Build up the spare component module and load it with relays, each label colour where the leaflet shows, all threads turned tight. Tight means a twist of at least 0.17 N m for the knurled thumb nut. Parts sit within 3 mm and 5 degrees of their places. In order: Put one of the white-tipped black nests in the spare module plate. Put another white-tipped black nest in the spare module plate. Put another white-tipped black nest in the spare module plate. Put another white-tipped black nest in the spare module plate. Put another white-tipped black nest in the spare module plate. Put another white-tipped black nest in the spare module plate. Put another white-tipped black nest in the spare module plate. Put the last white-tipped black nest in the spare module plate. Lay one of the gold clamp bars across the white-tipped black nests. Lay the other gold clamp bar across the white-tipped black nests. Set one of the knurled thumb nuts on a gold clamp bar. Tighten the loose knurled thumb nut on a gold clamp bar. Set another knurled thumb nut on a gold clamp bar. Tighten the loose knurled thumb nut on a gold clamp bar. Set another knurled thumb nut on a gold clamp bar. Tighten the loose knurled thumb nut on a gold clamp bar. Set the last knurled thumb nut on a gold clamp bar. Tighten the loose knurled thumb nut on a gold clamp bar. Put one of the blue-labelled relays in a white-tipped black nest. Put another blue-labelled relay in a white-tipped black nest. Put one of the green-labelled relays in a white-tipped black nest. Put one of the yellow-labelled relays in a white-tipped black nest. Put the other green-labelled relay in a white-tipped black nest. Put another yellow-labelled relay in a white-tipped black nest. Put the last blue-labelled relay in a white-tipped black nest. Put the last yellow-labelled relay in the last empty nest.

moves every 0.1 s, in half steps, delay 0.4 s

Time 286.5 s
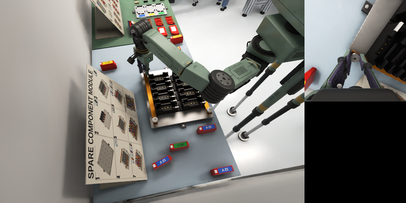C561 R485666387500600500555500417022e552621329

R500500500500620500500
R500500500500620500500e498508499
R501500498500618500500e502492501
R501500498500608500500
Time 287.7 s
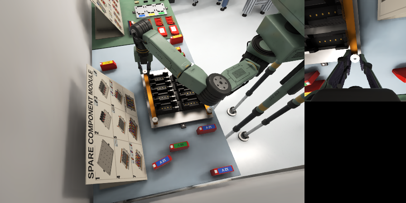C561 R485666387500600500400500494022e551624329

hold
R499500502498492499500
R500500500500450500500
R500500500500406500500
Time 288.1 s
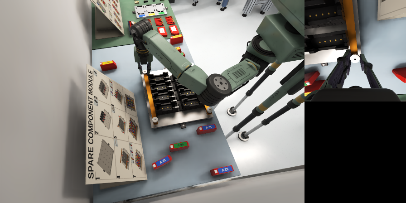C561 R485666387499600500400499494027e551624328

R500500500500386500500
R501500502500382500500
R500500500500380500500
R501498498500384500500
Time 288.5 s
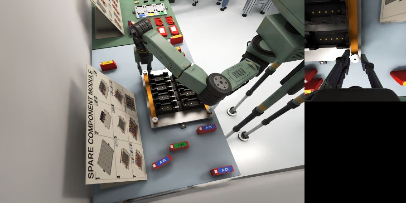C561 R485666387500600500402500478029e551623329

R500498500500380500500
R500500500500384500500
R500500500500382500500e502498499
R500500500499382502500
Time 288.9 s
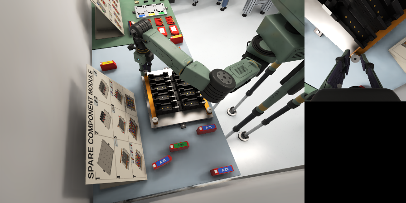C561 R485666387500600499454499411029e553618329

R500502500500382500500e502498499
R500500500500380500500e501504498
R500500500500384500500e502498499
R500500500500382500500e498504499
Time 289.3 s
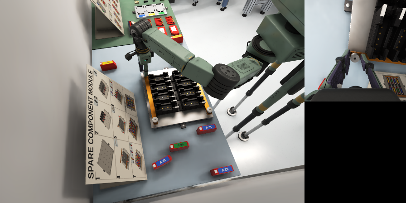C561 R485666387501600499542499409029e554614330

R500498500500384500500
R500500500500388500490e505486504
R500500500500430500500
R500500500500478500500
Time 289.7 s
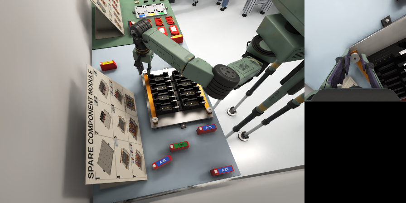C561 R485666387501600500597499477029e554614330

hold
R498500499500508500500
R498500499500548500500
R498500499499590502500
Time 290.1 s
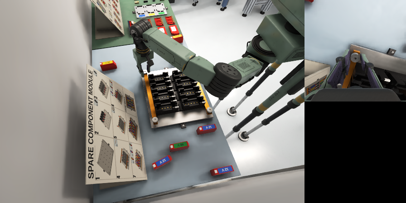C561 R485666387500600500588500548026e555612331

R498500499499608502500
R498500499500614500500
R500500500500612500500
R500500500500612500500
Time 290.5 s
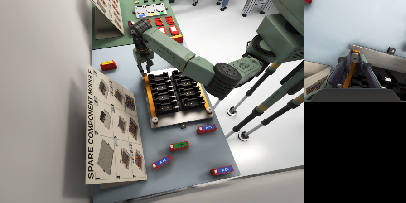C561 R485666387501600500593499535022e555613330

R500500500500610500500
R500500500500610500500e490528497
R500500500501610498500
R500500500501612498500
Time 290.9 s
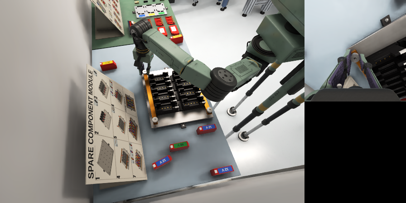C561 R485666387500600499589500455022e553618329

R502500501500610500500e503500497
R502500501500612500500e505492497
R502500501501610498500
R502500499501612498500
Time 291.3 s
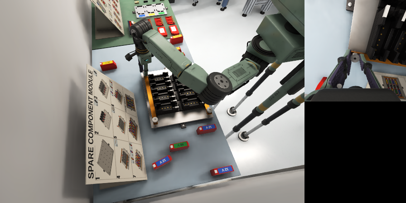C561 R485666387500600499525499403022e551623329

R502500499500612500500e502496499
R502500499500604500500
R502500499500564500500
hold
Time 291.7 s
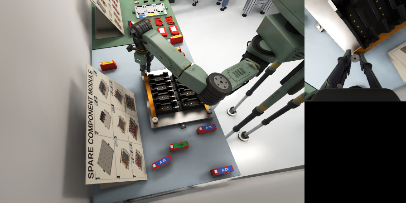C561 R485666387500600500445499416022e551624329

R501500498499502498500
hold
hold
R502500499500500500507
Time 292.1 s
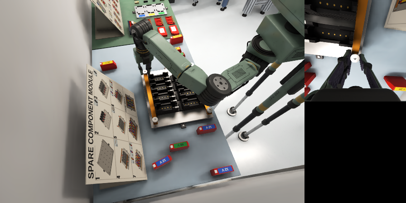C561 R485666387499600500404499472022e551625328

hold
R501498498500498500500
hold
R500500500500492500500
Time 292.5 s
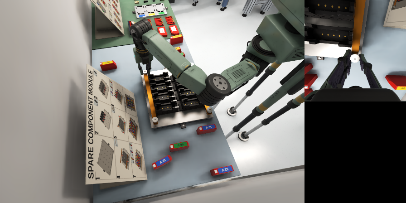C561 R485666387500600500404500473022e551625329

R500502500500456500500
R500500500500416500500
R500500500500398500500
R500500500500398500500
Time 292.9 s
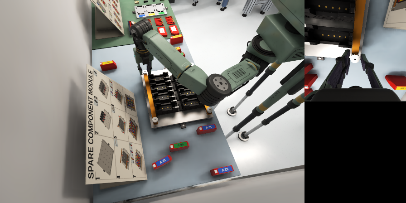C561 R485666387500600500404500473029e551625328

R500500500500398500500
R500500500500396500500
R500500500500396500500
R500498500500402500485
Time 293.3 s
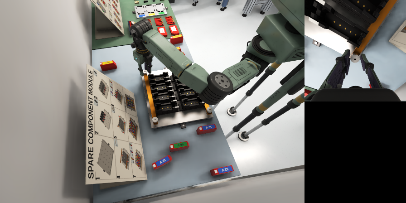C561 R485666387500600500431500428029e552622329

R500498500500440500500
R500500500500478500500
hold
hold
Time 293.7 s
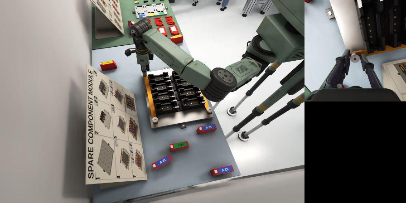C561 R485666387500600499502499400029e553617330

hold
hold
R500500500500500500490
R500500500500504500500
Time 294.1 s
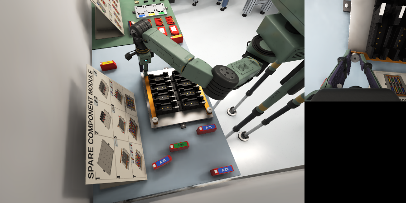C561 R485666387500600499529499404023e554615330

R500500500500526500500
R500500500500552500500
R500500500500562500500
R500500500500560500500
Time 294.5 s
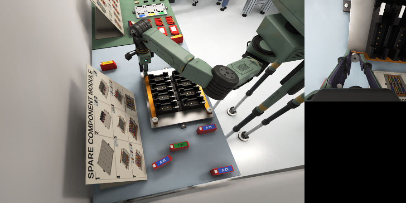C561 R485666387500600499529499404022e554615330

R500500500500558500500
R502500501500552500500
R502500501500548500500
R502500501500548500500
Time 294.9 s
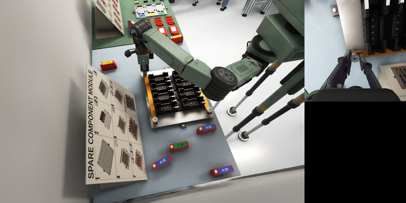C561 R485666387500600499498499400022e553617330

R502500501501550498500
R502500499501548498500
R502500499500550500500
R502500499500546500500
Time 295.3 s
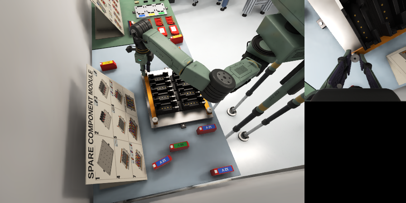C561 R485666387500600499459499409022e552619329

R501500498498530499500
hold
hold
R501500496500524500500
